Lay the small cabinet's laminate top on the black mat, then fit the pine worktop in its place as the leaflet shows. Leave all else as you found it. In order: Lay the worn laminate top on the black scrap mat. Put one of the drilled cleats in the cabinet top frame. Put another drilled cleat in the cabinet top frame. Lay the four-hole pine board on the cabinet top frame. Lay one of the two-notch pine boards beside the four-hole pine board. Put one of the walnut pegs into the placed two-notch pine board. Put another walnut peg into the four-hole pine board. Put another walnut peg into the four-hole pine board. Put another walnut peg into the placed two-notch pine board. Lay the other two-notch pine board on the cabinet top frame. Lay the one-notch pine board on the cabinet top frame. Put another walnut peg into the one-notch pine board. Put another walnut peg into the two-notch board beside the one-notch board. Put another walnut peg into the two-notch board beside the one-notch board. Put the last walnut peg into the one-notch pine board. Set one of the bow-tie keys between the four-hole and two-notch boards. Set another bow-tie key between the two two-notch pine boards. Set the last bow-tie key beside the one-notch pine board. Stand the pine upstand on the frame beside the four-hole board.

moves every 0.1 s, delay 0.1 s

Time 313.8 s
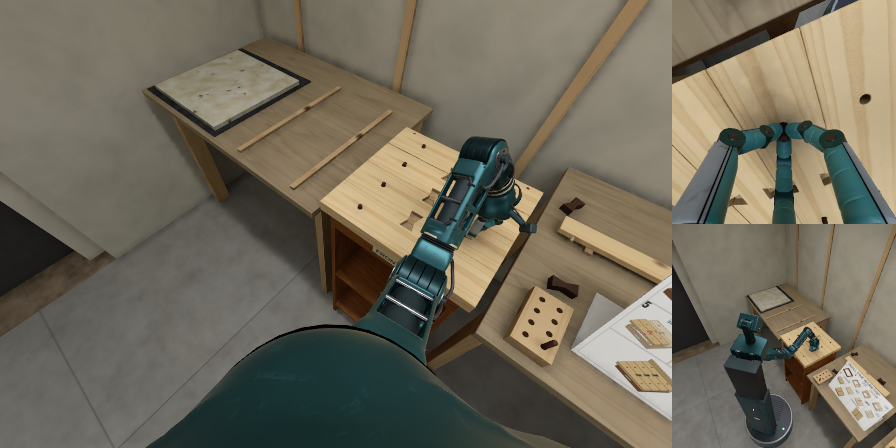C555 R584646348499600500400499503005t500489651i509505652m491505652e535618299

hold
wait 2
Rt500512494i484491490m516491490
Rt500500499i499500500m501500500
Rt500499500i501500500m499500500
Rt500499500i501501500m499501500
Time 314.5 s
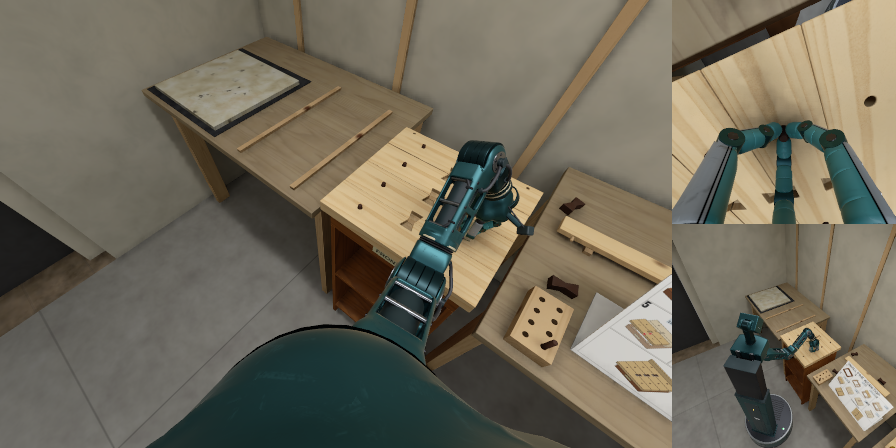C555 R584647348499600500400499503008t500487652i510506653m489506653e535619299

Rt500499499i501501499m499501499
Rt500498499i502501499m498501499
Rt500493500i506504499m494503499
Rt500494501i506503500m495503500
hold
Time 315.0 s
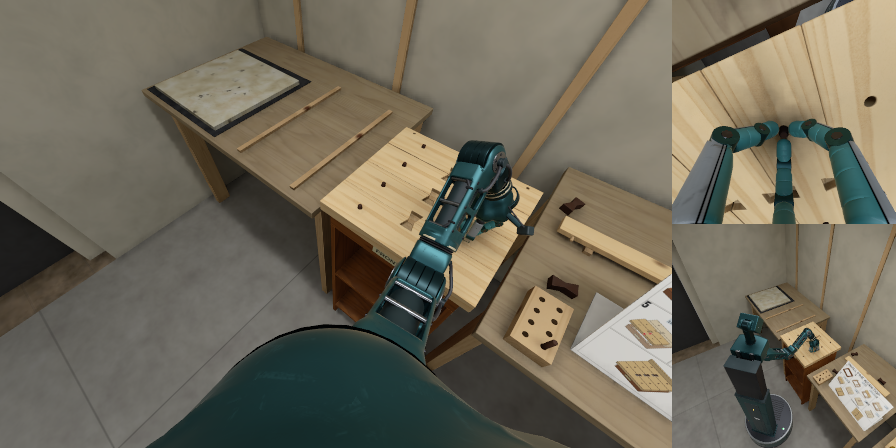C555 R584647348499600500400499503018t500482651i515508651m485509652e535619299

Ri502501501
hold
hold
R500494500
R500488500
R500485500
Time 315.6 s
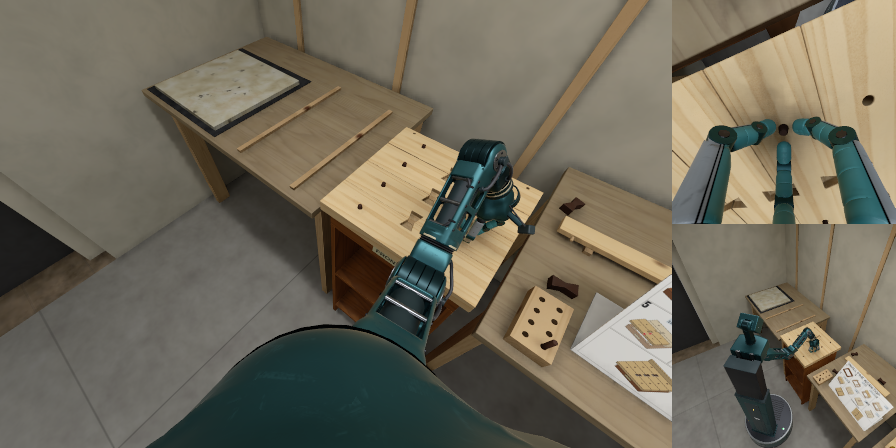C555 R584645348499600500400499503024t500480652i518510652m483510652e535618299

R500487499
hold
R500498500
hold
Rt500504500i496498500m503498500
hold
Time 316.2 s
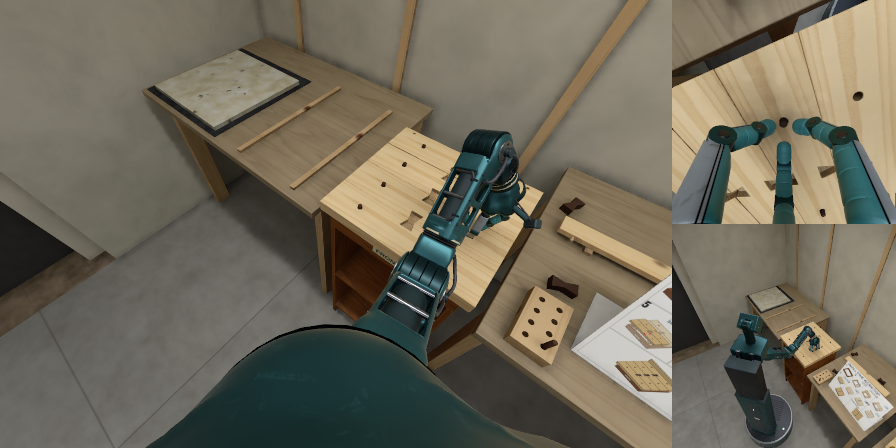C555 R584641348499600500400499503024t500480652i518510652m483510652e536616300

Rt500504500i496497500m503498500
Rt500504500i495497500m504498500
Rt500504500
Rt500504501i495497500m504498501
Rt500504500i495497499m504498500
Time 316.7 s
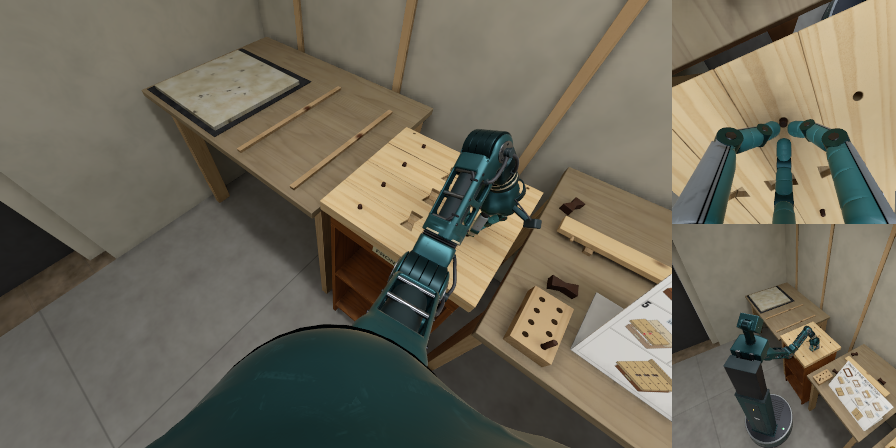C555 R584641348499600500400499503011t500486652i512507653m488507652e536616300

Rt500505500i495497500m504497500
Rt500505500i495497500m505497500
Rt500505500m504497500
R500502500t500502499i497498499m502499499
R500506502t500506497i493496496m506496496
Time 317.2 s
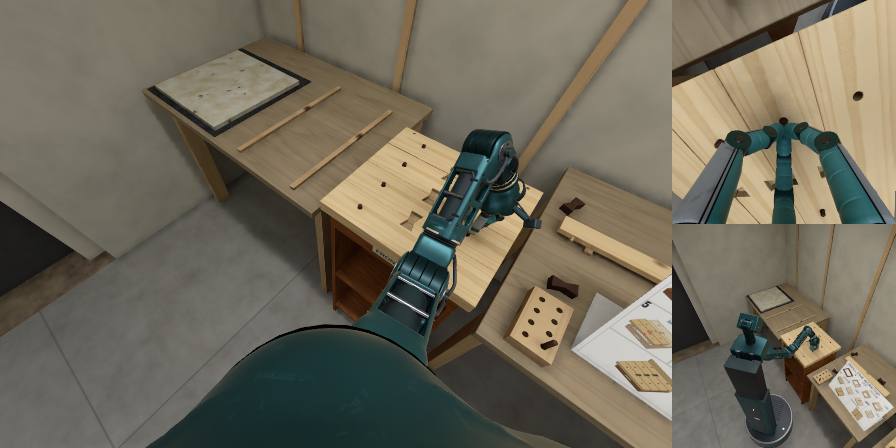C555 R584641348499600500400499503000t500492654i507504654m492505654e536616300

R500508502
R500508501i493496496
R500508500
R500508500
R500507500
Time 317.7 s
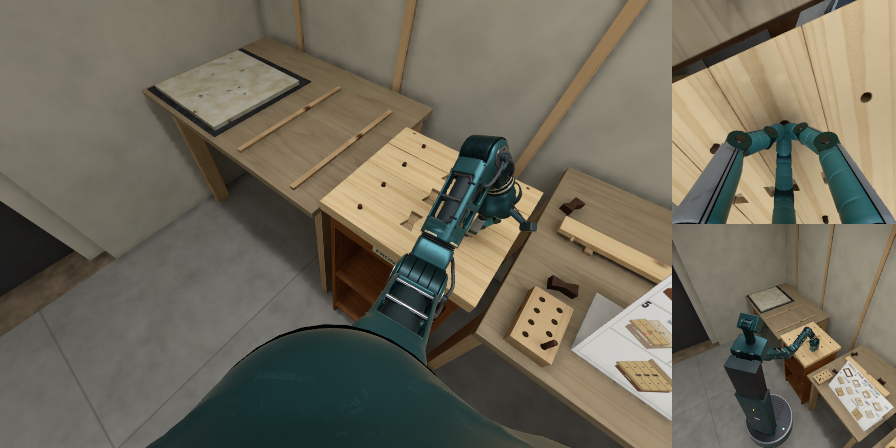C555 R584645349499600500400499503000t500492653i506504653m493504653e535618299

R500507500t500508497i490494495m509495496
R500507501t500508496i489494494m510494495
Rt500509496i489493494m511494494
Rt500510495i487493493m512493493
Rt500511494i486492492m513493492
Ri485491491m514492491
R500502501t500509495i488493493m511494493
R500493501t500499498i498499497m501499497
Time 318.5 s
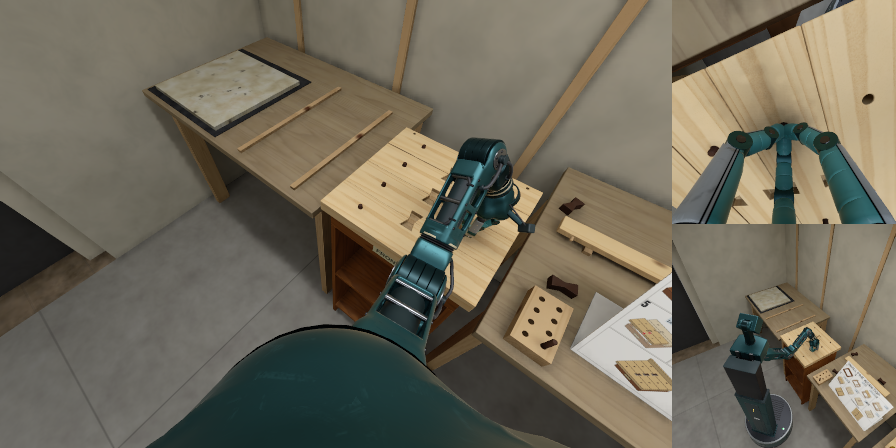C555 R584646349499600500400499503000t500493653i506503653m494504653e535618300

R501485501t500488499i510506499m490506499
R501480500t500486500i514508500m487508500
R500484499t500487501
hold
hold
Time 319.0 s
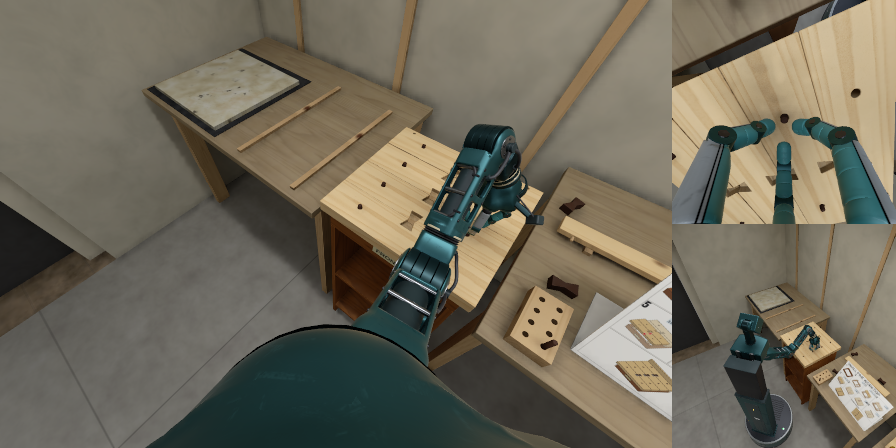C555 R584639349499600500400499503027t500478653i518511653m481511652e536615301

hold
R500500500
hold
hold
hold
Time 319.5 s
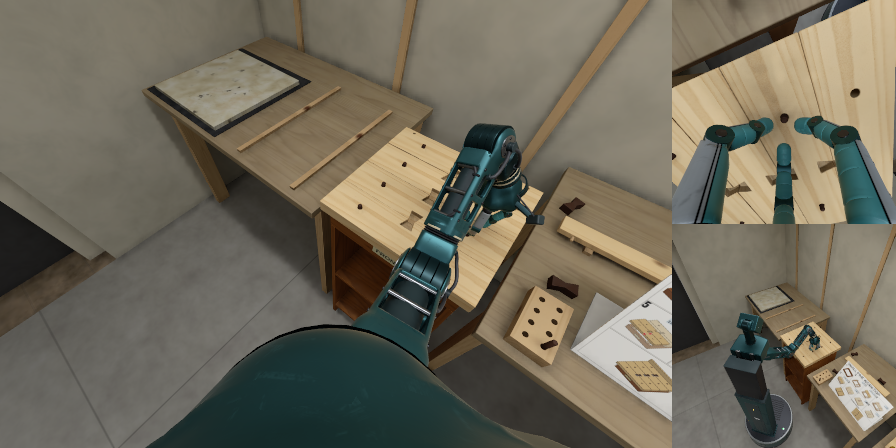C555 R584639348499600500400499503030t500476653i520512653m480512652e536615301

R505500490500502500500t500501500i499499500
R511500478500505500500t500505498i494497497m505497498
R517500466500507500500t500502500i499499500m502499500
R521500459500509500500
R522500455499510501500
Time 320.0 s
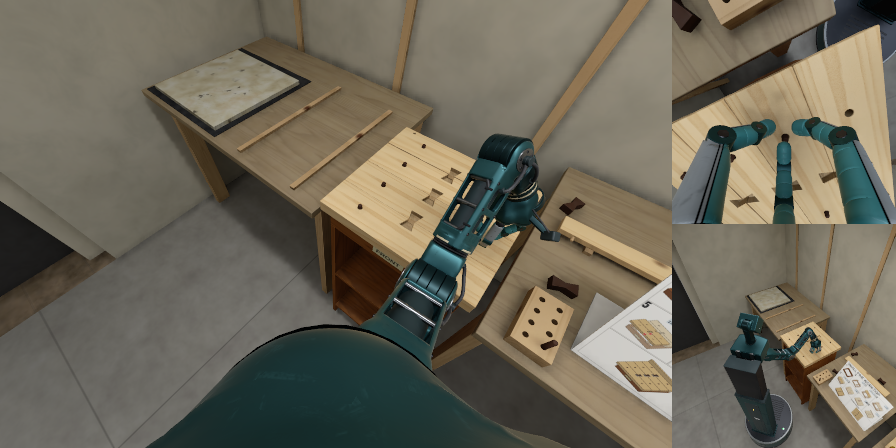C555 R589639337499600501401499511024t500479652i517510652m482510652e539618297

R522500455499510500500
R521500454499510500500
R521500454499510500500
R521500454499510500500
R522501454499510500500
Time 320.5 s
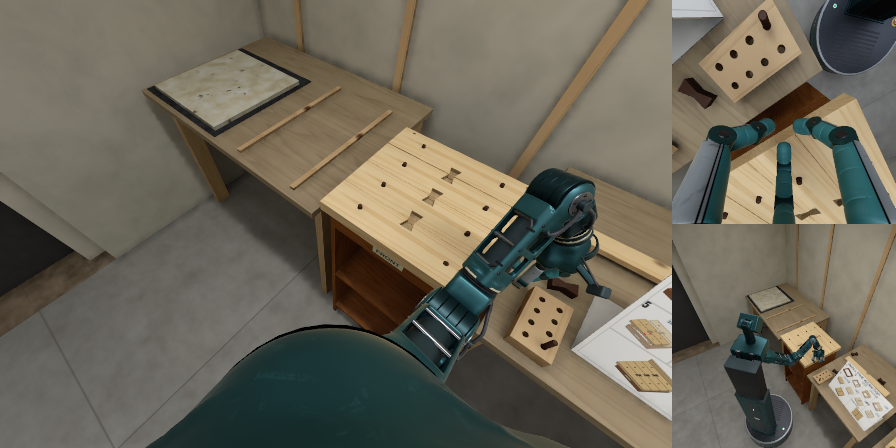C555 R601639312499600500404499530026t500479653i518511653m482511652e546622285

R522502454500510499500
R520504455500510499500
R517509460500510499500
R515512467499509499500
R510513479499506500500
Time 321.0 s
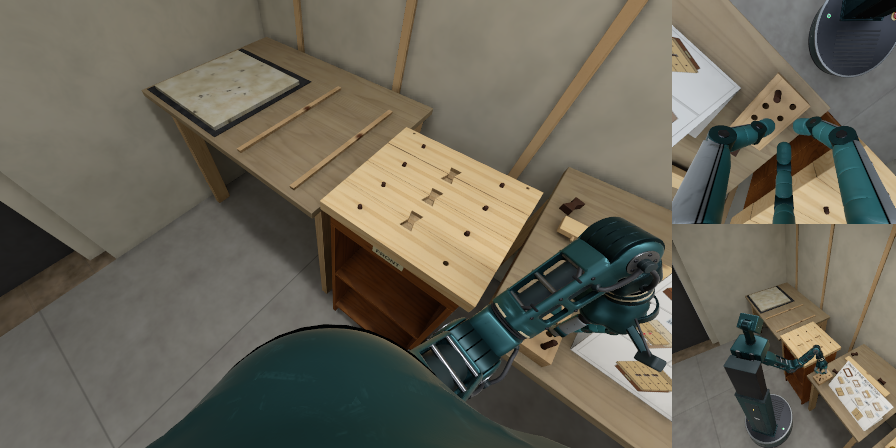C555 R612642289500600500412500547026t500479653i518511653m482510652e551625273

R504512489500504500500
R501508496
R501504499500501499500
hold
hold
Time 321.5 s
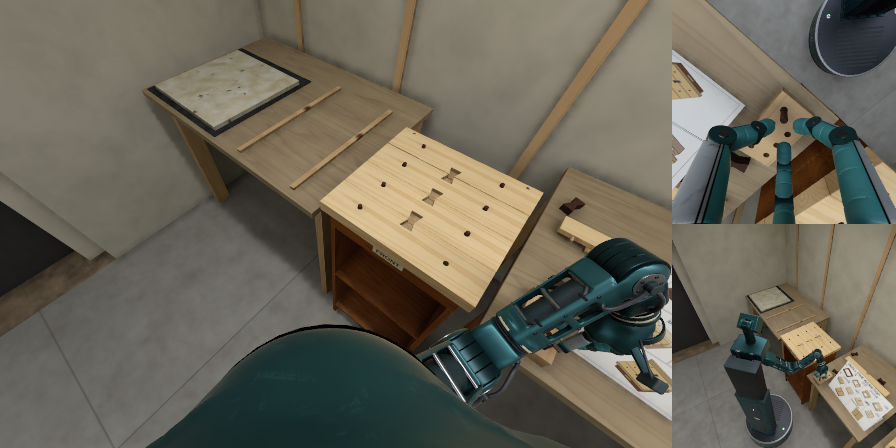C555 R614646284500600500415500552026t500479653i518511653m482510652e551627269

hold
R500508500
R500517499
R501519499
R501517499500501500500
R500514500
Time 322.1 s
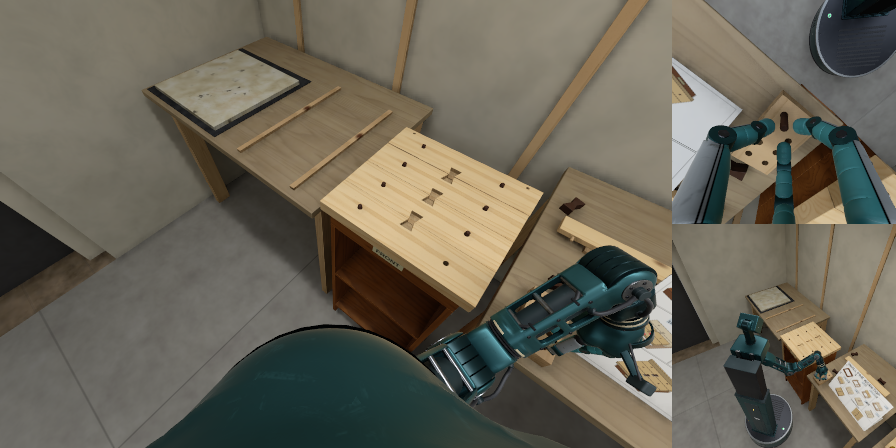C555 R615652284500600500415500552026t500479653i518511653m482510652e549629268

R500510500500500500500
R500505500
hold
hold
Rt500503500i497498500m502499500
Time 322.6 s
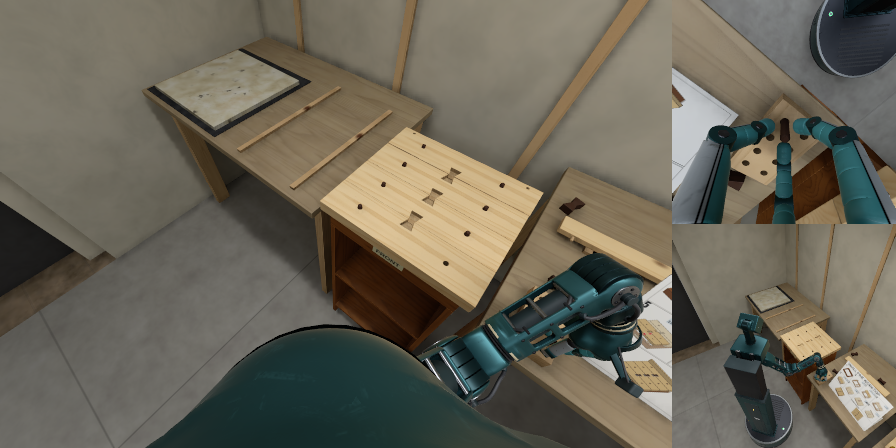C555 R615656284500600500415500552026t500479653i518511653m482510652e548630267

Rt500506500i495497500m504498500
Ri495497500m504497500
Rt500506500i495497500m504497500
Rt500506500i495497500m505497500
Rt500506500i495497500m505497500
